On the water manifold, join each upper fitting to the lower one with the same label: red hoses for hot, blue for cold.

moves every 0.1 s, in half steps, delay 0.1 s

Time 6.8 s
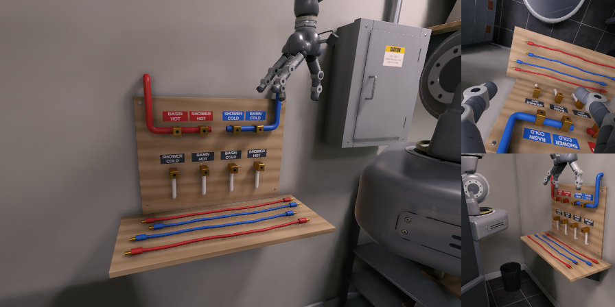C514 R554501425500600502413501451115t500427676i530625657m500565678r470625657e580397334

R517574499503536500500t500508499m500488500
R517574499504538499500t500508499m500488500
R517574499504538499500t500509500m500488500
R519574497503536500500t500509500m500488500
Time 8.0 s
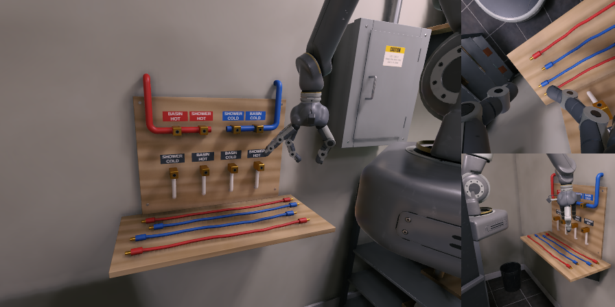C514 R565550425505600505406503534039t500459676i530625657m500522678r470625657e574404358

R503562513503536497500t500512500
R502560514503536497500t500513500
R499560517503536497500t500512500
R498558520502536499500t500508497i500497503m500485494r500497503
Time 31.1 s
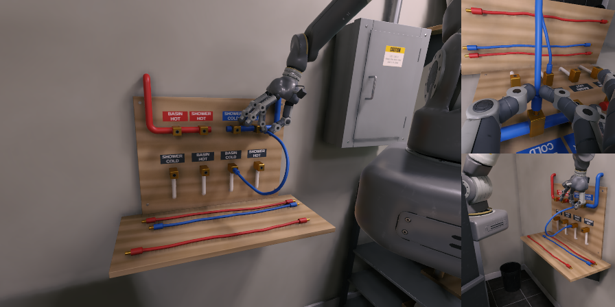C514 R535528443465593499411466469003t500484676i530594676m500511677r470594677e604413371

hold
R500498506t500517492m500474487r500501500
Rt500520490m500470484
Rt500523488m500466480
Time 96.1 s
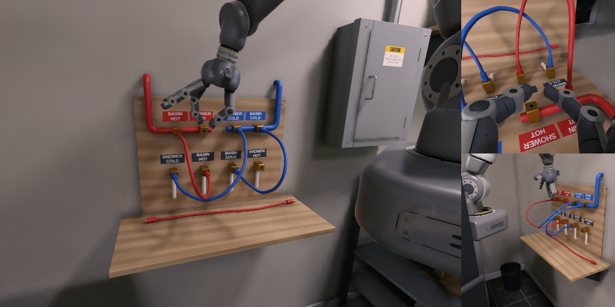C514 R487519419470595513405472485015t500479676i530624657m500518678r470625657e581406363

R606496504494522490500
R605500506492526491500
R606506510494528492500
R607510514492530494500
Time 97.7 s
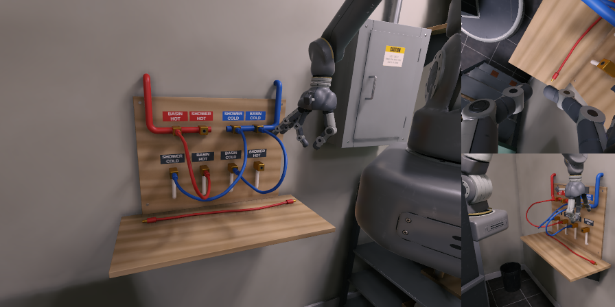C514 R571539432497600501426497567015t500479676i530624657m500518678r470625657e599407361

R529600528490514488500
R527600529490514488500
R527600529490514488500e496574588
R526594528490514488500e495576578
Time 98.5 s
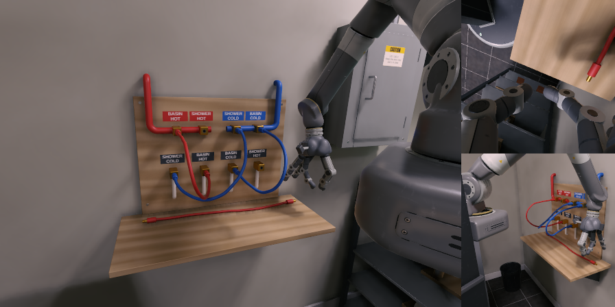C514 R584580443511598482444521580015t500479676i530624657m500518678r470625657e599436396

R506524508499504496500
hold
hold
R500500500
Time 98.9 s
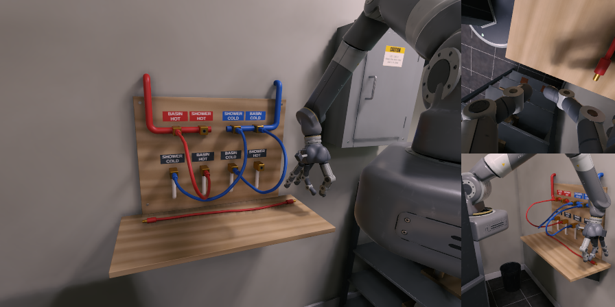C514 R586586445514597479447525581015t500479676i530624657m500518678r470625657e598442400

hold
hold
hold
R500512500
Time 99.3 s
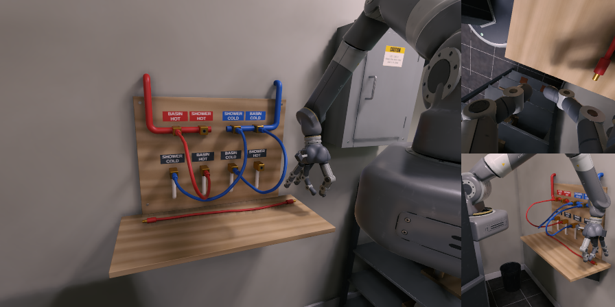C514 R586586445514597480447524581015t500479676i530624657m500518678r470625657e598442400

R500530500
R499546498
R499554498
R499548498
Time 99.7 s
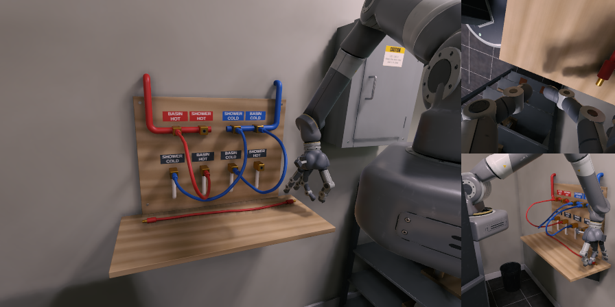C514 R586593445514597480447525581015t500479676i530624657m500518678r470625657e598446403

R500536497
R505520488
R512508474e515496496
R519500460
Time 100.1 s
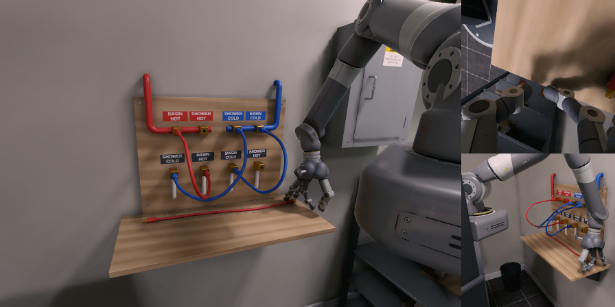C514 R586600443514597480447525581015t500479676i530624657m500518678r470625657e597451406

R523500449
R520500446
R516500445
R513498441
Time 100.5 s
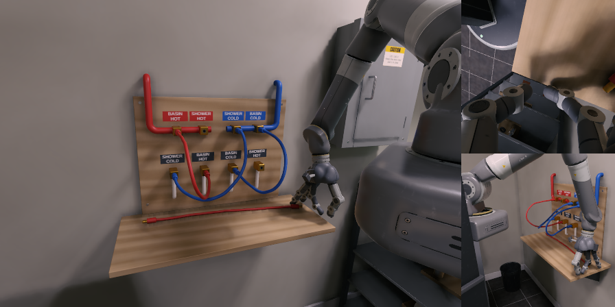C514 R591600432513597480447524581015t500479676i530624657m500518678r470625657e600447403

R512498443
R509500455
R505500469
R501500483
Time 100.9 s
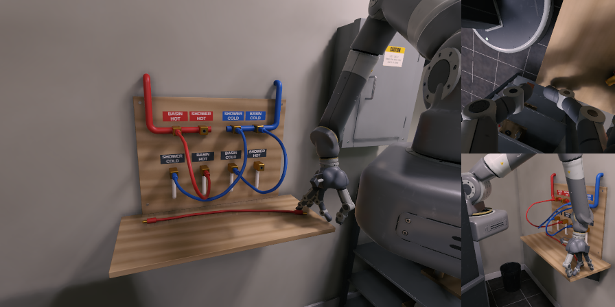C514 R593600421513597480447524581015t500479676i530625657m500518678r470625657e600442400

R500500494
hold
hold
hold
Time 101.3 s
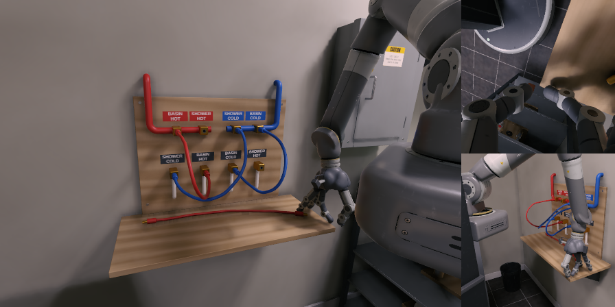C514 R593600419513597480447524581015t500479676i530625657m500518678r470625657e600441400

hold
R500492503
R498482504
R494474508503506500500
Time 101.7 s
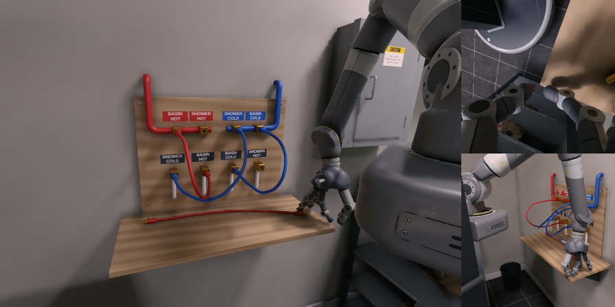C514 R593599420513597480447524581015t500479676i530625657m500518678r470625657e600441400

R488468510503512500500
R480468517504518499500
R473470523507524499500
R461478525510530499500
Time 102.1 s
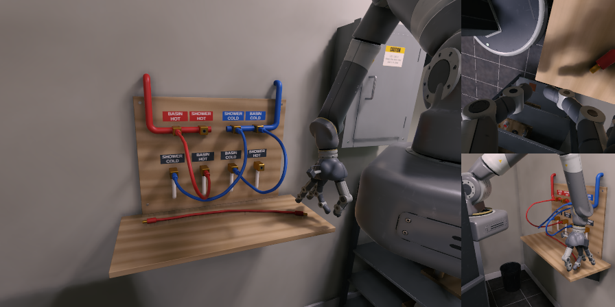C514 R590592423512598482456522587015t500479676i530625657m500518678r470625657e599436396

R457488526512534498500
R454494529510536497500e470498505
R452496530510536497500e465500506
R451498531512534495500e457502505
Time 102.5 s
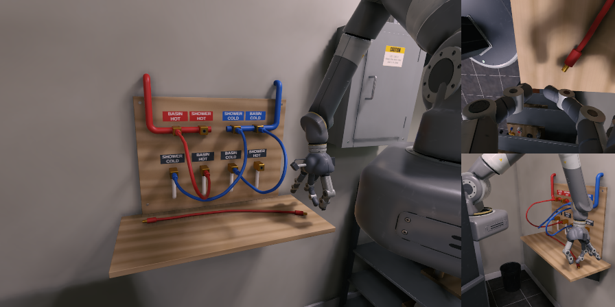C514 R580590429510599487481515597015t500479676i530625657m500518678r470625657e593434396

R449500530510534494500e451504505
R452500527509530495500
R461500522507526496500
R473500518506518498500
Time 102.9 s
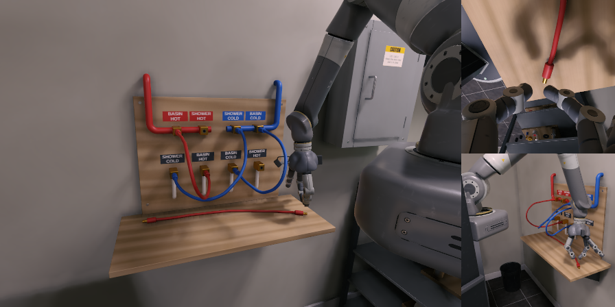C514 R570590436511599491506508599015t500479676i530625657m500518678r470625657e583435397

R484500509504510499500
R493500504503504500500
hold
hold
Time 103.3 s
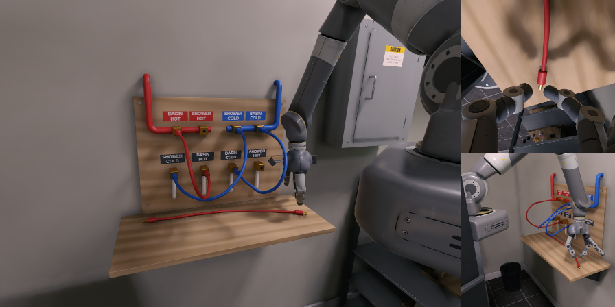C514 R567590438511599493513505599015t500479676i530625657m500518678r470625657e579435397

R500500500
hold
hold
hold
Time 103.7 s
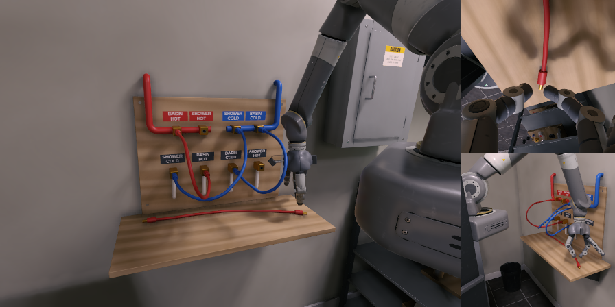C514 R567590438511599493513505599015t500479676i530625657m500518678r470625657e579435397

hold
hold
R500502500
R497508503500502500500
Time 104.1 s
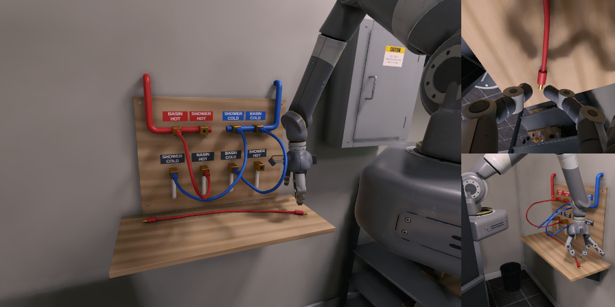C514 R567590438511599493513505599015t500479676i530625657m500518678r470625657e579435397

R493518504500504500500
R488532508500506500500
R485542507500508500500
R487544506500506500500
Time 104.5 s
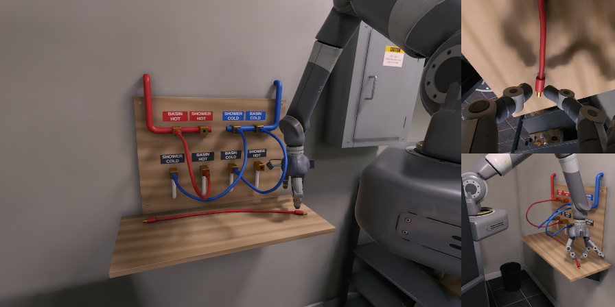C514 R565595439511599493517506598015t500479676i530625657m500518678r470625657e578439400

R493538504500504500500
R497524503
R500514500t500504500m500496500
R502510499t500505500m500495500
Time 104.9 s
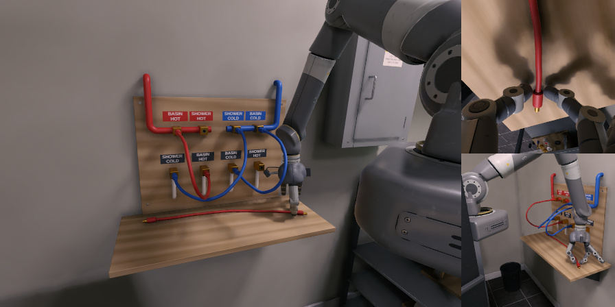C514 R563602440511599492519506598015t500479676i530625657m500518678r470625657e575446404

R502510499t500505500m500495500
Rt500505500m500495500
Rt500500499
Rt500501500m500499500
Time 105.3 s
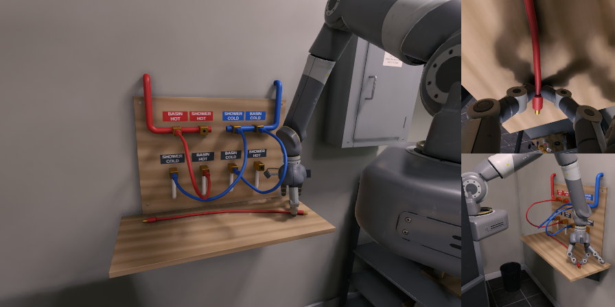C514 R564603440511599493519505598006t500484676i530625657m500514678r470625657e575446404

Rt500513494i500496503m500482492r500498502
Rt500524488i500493506m500467481r500494505
Rt500531483i500492506m500456472r500491508
Ri500492506m500457472r500492507
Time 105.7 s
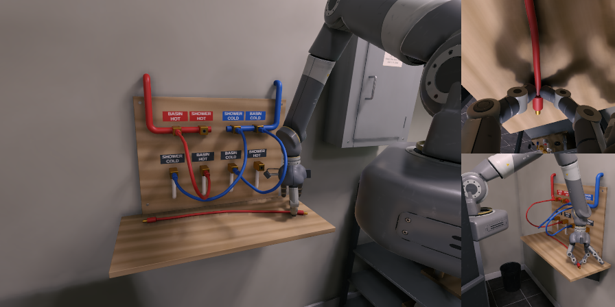C514 R564603440511599493519505598003t500485675i530620661m500512677r470621660e575446404

Ri500492506r500492506
Ri500492505r500492506
Ri500492505
Ri500492505r500498501
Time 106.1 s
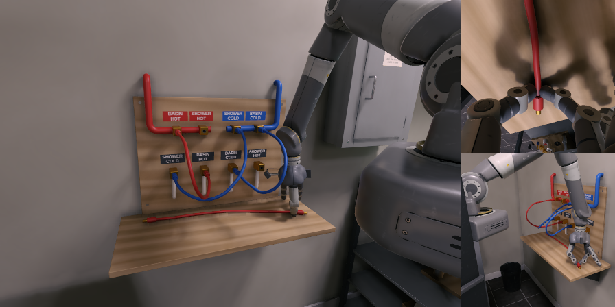C514 R564603440511599493519505598003t500486675i530610668m500512677r470609670e575447404

R500502497i500492505
R500500497i500492505
R500492497i500491504r500497502
R500482497500498500500i500493504r500495503
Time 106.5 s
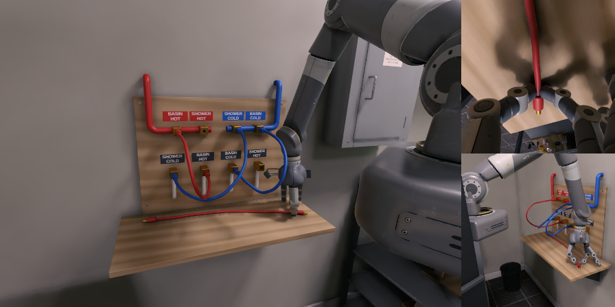C514 R564603440511599493519505598003t500486675i530602673m500512677r470608670e575446404

R502474499503494500500t500526487i500493503m500463478r500495503
R503470497506490500500t500520490i500492503m500470484r500495503
R502466496507484502500t500515494i500494502m500477490r500495503
R505468493508480504500t500514494i500497501m500479491r500498501
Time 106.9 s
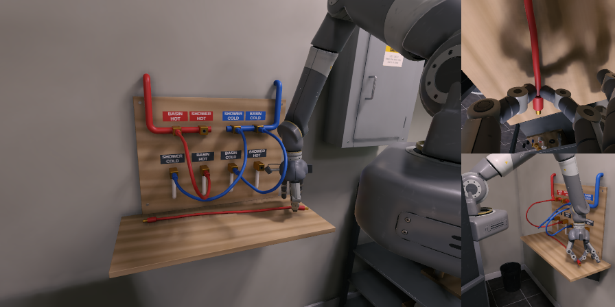C514 R564597439511599496513502599003t500486675i530592677m500512677r470602674e575441401

R506472492511474504500t500516493i500501500m500477489r500501499
R508476491514470504500t500519491i500503499m500472486
R507478489515468505500t500522489m500468482r500500499
R507480489515468505500t500525487i500502499m500464479r500498501
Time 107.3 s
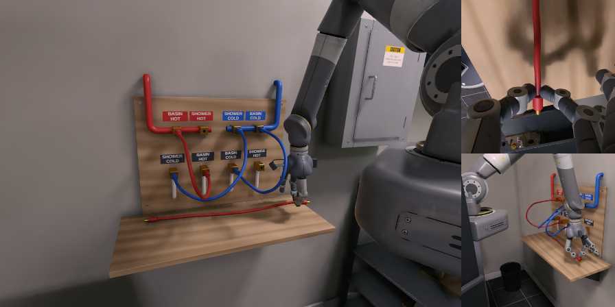C514 R565591438507599508493493599003t500485676i530593677m500512677r470601674e576433395

R509480489517468504500t500528485m500461475r500497501
R508480491517468504500t500530483m500457472r500496502
R508480491515468505500r500497501
R509480489515466505500r500497501
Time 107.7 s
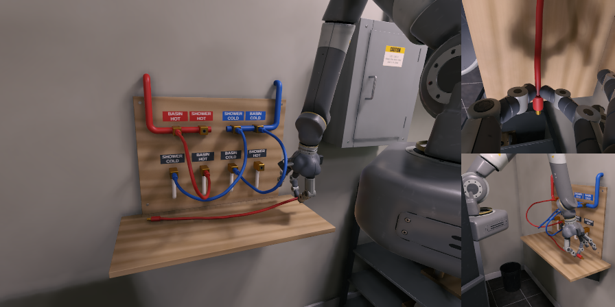C514 R567587436500598521469480593003t500486675i530594676m500512677r470597675e573427389

R509482489517466504500
R506482492517468504500e460490481
R504482492515468505500e478492487
R503482495512468505500e498492491
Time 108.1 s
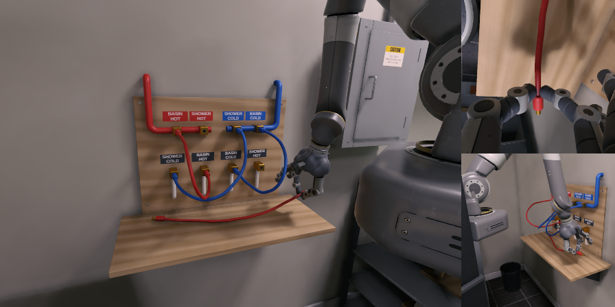C514 R568582434489594531448468579003t500486675i530594676m500512677r470595676e567423385

R497482497511466507500
R486482499508466506500
R480484504505466506500
R474484506505464506500
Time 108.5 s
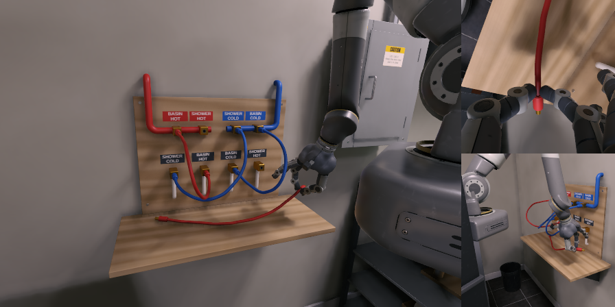C514 R566578433476591534431460560003t500486675i530594676m500512677r470595676e569421383

R467484507504464507500
R462484508501464507500
R461484510498464507500
R464484510500464506500
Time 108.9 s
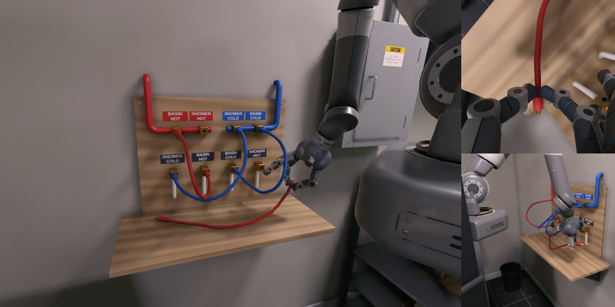C514 R558575435464589527419455538003t500486675i530594676m500512677r470595676e574420383

R464484510501462507500
R461484510501462507500
R462484508501464507500
R464484507499464508500
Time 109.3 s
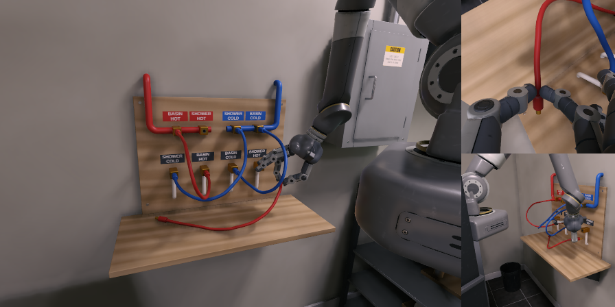C514 R550571437453587516414451514003t500486675i530594676m500512677r470595676e574421384

R470484505499464508500
R477482504500466506500
R483484504500472503500
R485486504500476503500
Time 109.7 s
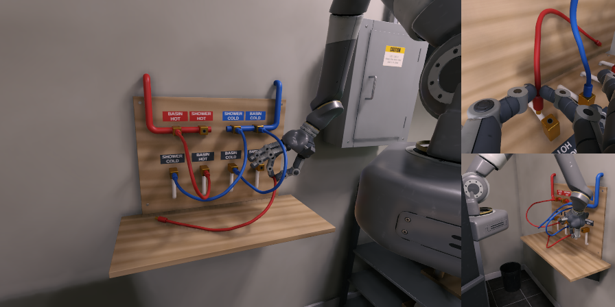C514 R543567438447585502415447491002t500486675i530594676m500512677r470595676e573423386

R490490506500482503500t500528485m500460475r500499500
R494492508500488503500t500523488i500499501m500466481r500498501
R496496508t500519491i500497501m500473486r500496502
R498498507498498501500t500514494m500479490r500497501
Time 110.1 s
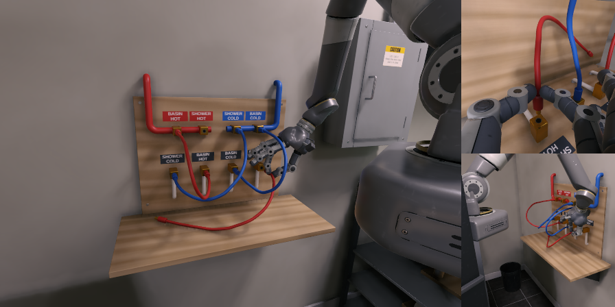C514 R541565439446584496418446481003t500485675i530594677m500512677r470593677e572425387

Ri500499500r500499500
R500500503500500500500i500502499r500502499
R500500500
Ri500502499r500502499
hold
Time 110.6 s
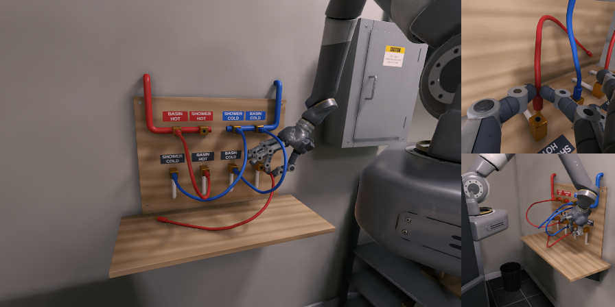C514 R541565440445584495418446481003t500485676i530593677m500512677r470593677e572426388

R500498506r500501500
R499498511503500500500i500501500
R499500514
R498500513
R496500511
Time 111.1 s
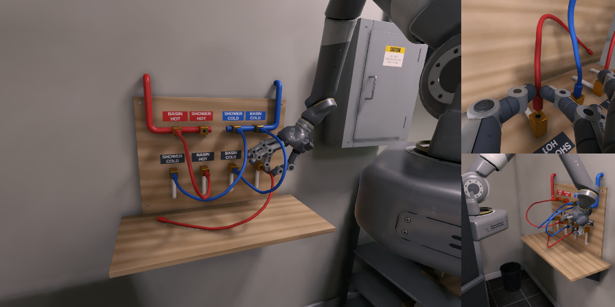C514 R541565442445584496418446480003t500485676i530595676m500512677r470594677e572426389

R495502510
R494504508
R495504507
R496500508
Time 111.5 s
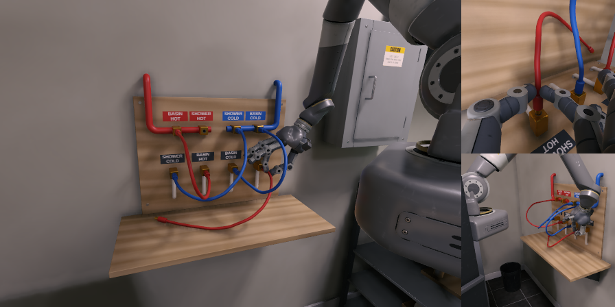C514 R540566444445584496418446480003t500485676i530595676m500512677r470594677e571427390

R498498510
hold
R500498503501502502500t500516493m500477489
Rt500519491m500473486
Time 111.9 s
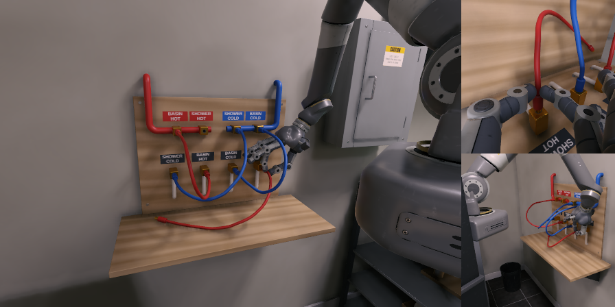C514 R539566445445584496418446480003t500485676i530595676m500512677r470594677e571428390

R500500503t500522489m500468482
R498500504t500526486m500462477
R498498510t500529484m500459474
R496498517t500530483m500457472
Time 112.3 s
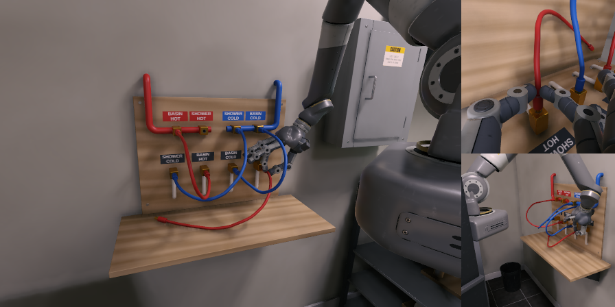C514 R539566445445583497419445481003t500485676i530595676m500512677r470594677e571428390

R495498522
R494500524
R493498529
R493498532
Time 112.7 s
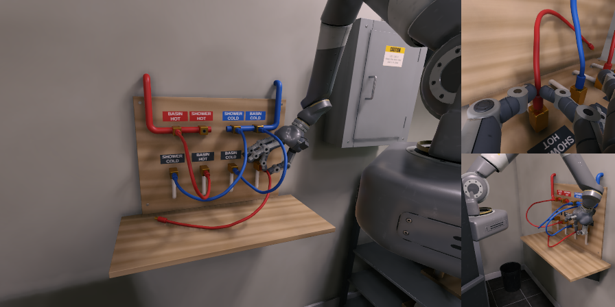C514 R539566447445583496419445481002t500486675i530595676m500512677r470594677e571429391

R495498528
hold
hold
hold
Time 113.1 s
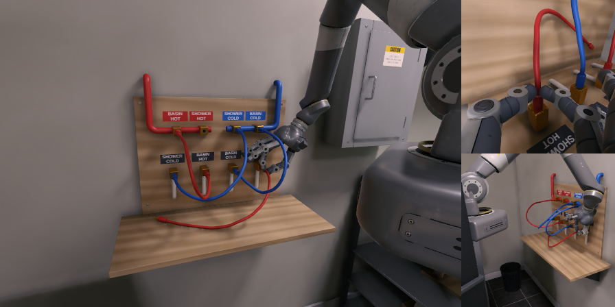C514 R538566448445583495419445480003t500486675i530595676m500512677r470594677e570430392

R497498518
R499498511
R503498503
R502498496
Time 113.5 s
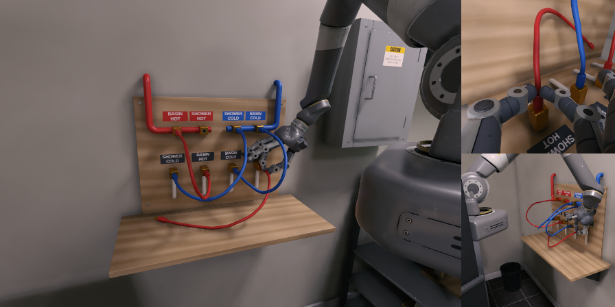C514 R538566448445583496419445481002t500486675i530595676m500512677r470594677e570430392

R503498495
R504498492
R502498493t500527485i500499500m500461475
Rt500530483m500457472
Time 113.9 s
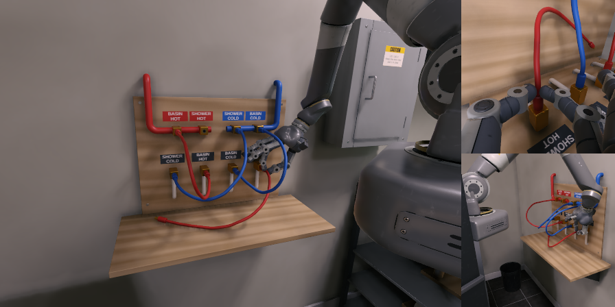C514 R539566447445583497418445481002t500486675i530595676m500512677r470594677e571428391

hold
Ri500501500
Rm500458472r500501499
Rt500522489i500509496m500467481r500508496
R502498496t500507496i500517491m500488494r500517491
Rt500496500i500522487m500504500r500526484
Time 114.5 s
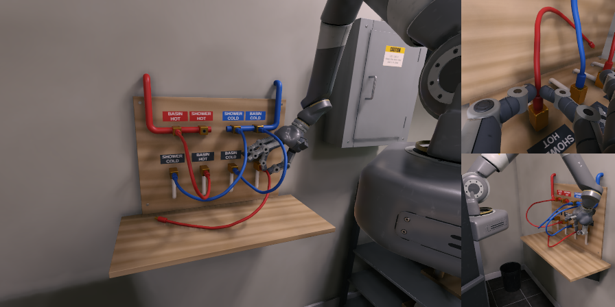C514 R539566447445583497418445481003t500486675i530599674m500512677r470599674e571428391

Rt500494501i500519487m500506501r500522485
Rt500494501i500514489m500507501
Rm500504501r500505495
R503496500t500499500r500502498
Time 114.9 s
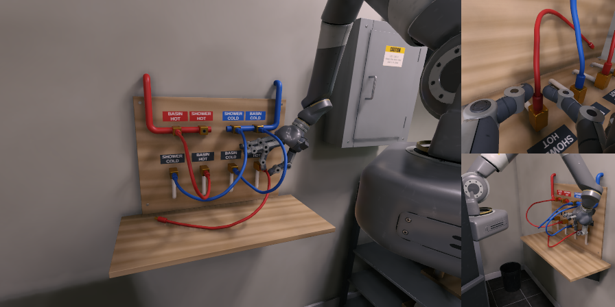C514 R539565447445583497419445481014t500480676i530622659m500518678r470623658e571428391

R507492499r500502498
R515492493500500497500r500503497
R522494486499500496500r500504496
R532500476498500494500r500504496
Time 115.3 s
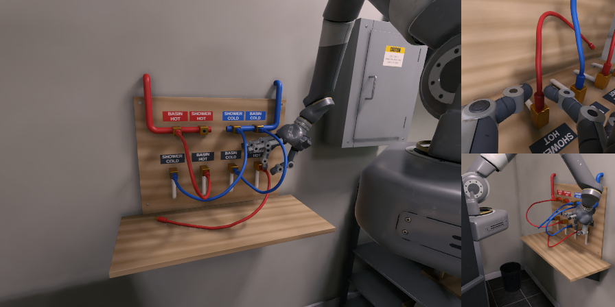C514 R541564446446584497418446481015t500479676i530624657m500518678r470621660e571427390

R542508467499498493500r500503497
R553520457498498488500
R561530448497500487500
R564540443496500485500r500503497
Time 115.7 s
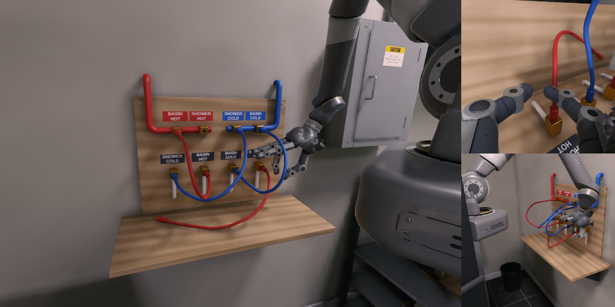C514 R552567438452587495415452481015t500479676i530624657m500518678r470620661e572425387

R569546439496500483500
R568550437497498481500
R568552435497498481500r500503497
R569552436494500481500
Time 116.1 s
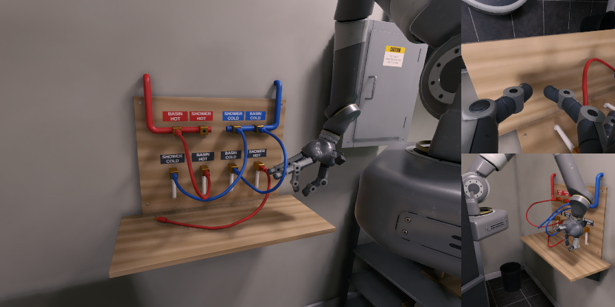C514 R567578424463592493409462481015t500479676i530624657m500518678r470619662e572425388

R568550437496500483500r500503497
R556546439497500484500r500506494e507516515
R542542438497500484500r500507494e508514512
R519536442500500484500e502508509
